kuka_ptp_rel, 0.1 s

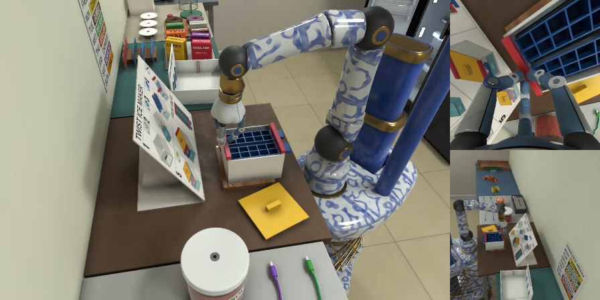R joints 11 -9 -18 115 -8 69 -118, 327 -189 130, 3 -11 -99, -3 99 -11, 8, tips 0 -11 147, 11 6 147, -11 6 147. Torso joints 397. Base. Camera 748 353 731, -45 -57 -69, -79 62 -1

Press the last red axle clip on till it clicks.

PTP_REL {A1 0.08, A2 0.50, A3 -0.14, A4 -0.06, A5 0.26, A6 0.02, A7 0.04}
GRIP(0.0)
SET_thumb({thumb_x 0.0, thumb_y 1.6, thumb_z 0.0})
SET_index({index_x -1.6, index_y -0.7, index_z 0.1})
SET_middle({middle_x 1.6, middle_y -1.7, middle_z 0.1})
